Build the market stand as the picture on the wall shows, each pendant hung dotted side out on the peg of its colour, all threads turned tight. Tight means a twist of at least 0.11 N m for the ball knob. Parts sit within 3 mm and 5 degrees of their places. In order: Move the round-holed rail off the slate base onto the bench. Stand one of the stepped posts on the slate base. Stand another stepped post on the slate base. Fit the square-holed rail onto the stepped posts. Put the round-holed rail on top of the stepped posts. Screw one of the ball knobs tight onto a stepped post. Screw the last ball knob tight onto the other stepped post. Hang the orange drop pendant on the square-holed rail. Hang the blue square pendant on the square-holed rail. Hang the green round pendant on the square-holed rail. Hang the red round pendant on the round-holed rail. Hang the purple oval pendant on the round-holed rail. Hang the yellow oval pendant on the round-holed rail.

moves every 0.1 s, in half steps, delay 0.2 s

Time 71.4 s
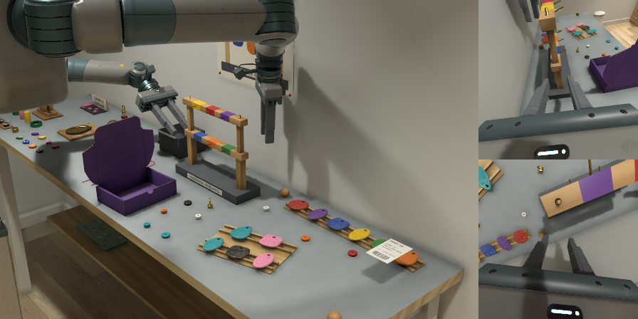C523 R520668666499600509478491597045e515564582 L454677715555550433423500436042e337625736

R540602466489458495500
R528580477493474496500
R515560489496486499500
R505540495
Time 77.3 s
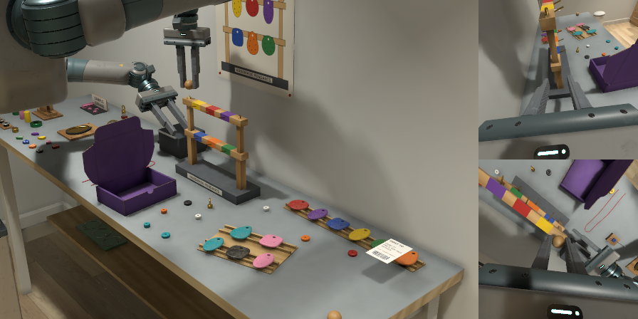C523 R463639705500600499407500535028e489551626 L454677715555550433423500436042e337625736

R498506498
hold
hold
R499498496
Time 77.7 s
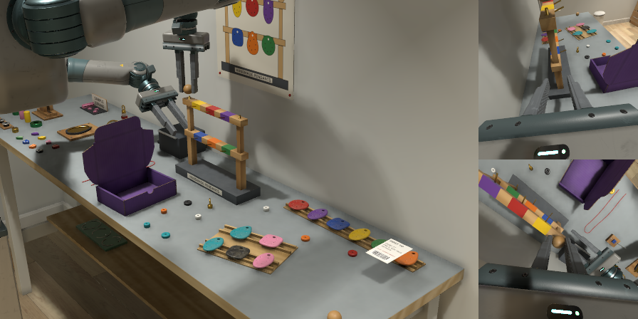C523 R462642705500600499406500535028e489553627 L454677715555550433423500436042e337625736

hold
hold
R501500496
R502504498502500498500
R502508498
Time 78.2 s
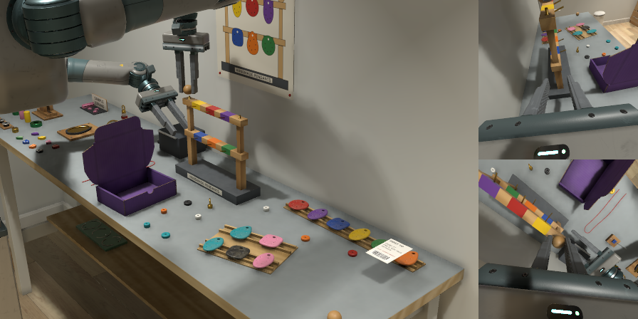C523 R462642705500600499406500535028e489553627 L454677715555550433423500436042e337625736

R502510498
R501510496
R501510496
R499508496
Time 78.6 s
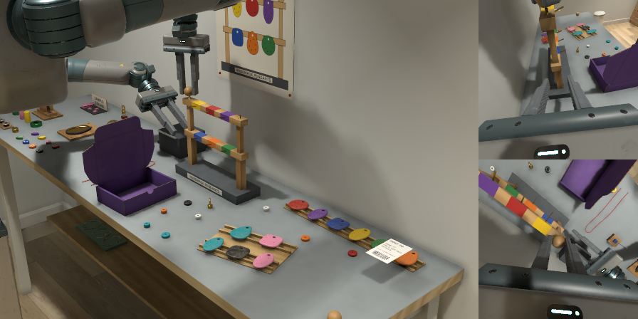C523 R463644706500600500406500535028e489554627 L454677715555550433423500436042e337625736

R498508498
R498504498
R499498496
hold
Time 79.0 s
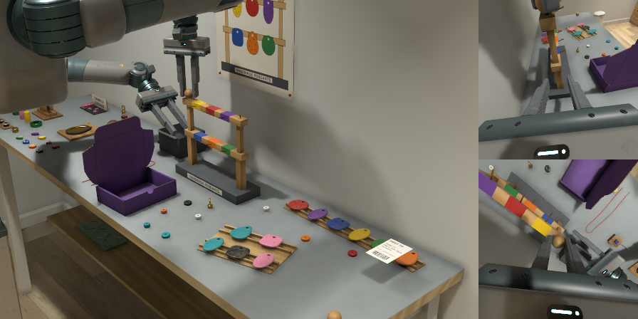C523 R463645706500600500406500535028e489555627 L454677715555550433423500436042e337625736

hold
hold
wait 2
R498498498500546500500
R498498498500592500500
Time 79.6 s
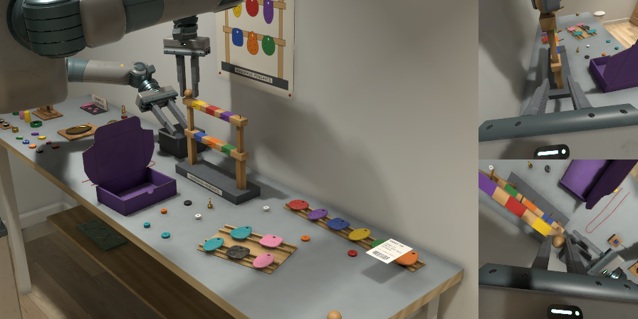C523 R463645705500600500406500535028e489555627 L454677715555550433423500436042e337625736

R498498498500628500500
R498498498502640500500
R499498496502642500500
R499498496502642500500e492484507
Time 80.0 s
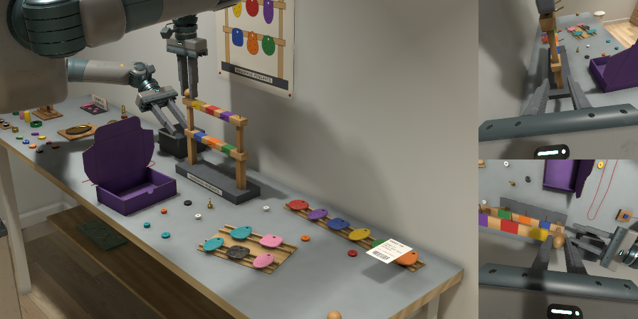C523 R463645705501600500436500577028e488554627 L454677715555550433423500436042e337625736

R500498498502642500500
R500498498502642500500
R498498498502642500500
R498498498502642500500
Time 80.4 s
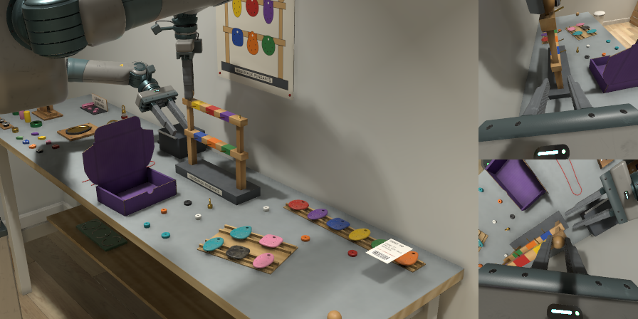C523 R463645705501600500514500599028e488551628 L454677715555550433423500436042e337625736

R498498498502642500500
R499498496502642500500e490482506
R498498498502642500500
R499496496502644500500
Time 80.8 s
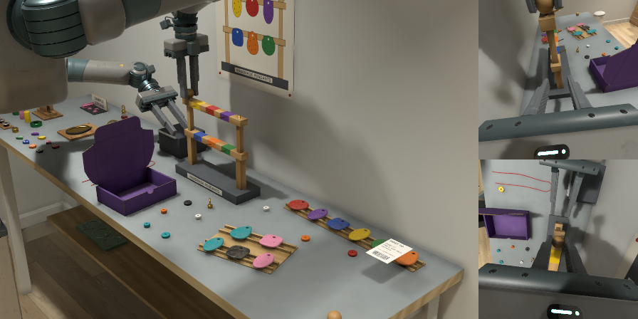C523 R463645705500600500583500556028e487549629 L454677715555550433423500436042e337625736

R500496498502644500500
R501496496502644500500
R500496498502642500500e481474512
R499496496502642500500
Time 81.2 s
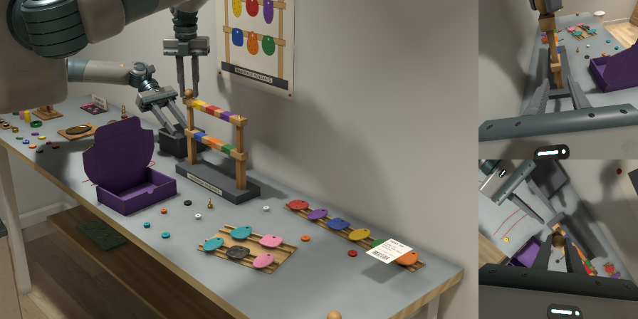C523 R463645705500600500597500476028e485545629 L454677715555550433423500436042e337625736

R498496498502642500500
R498496498500642500500
R500496498500642502500
R500496498502642500500
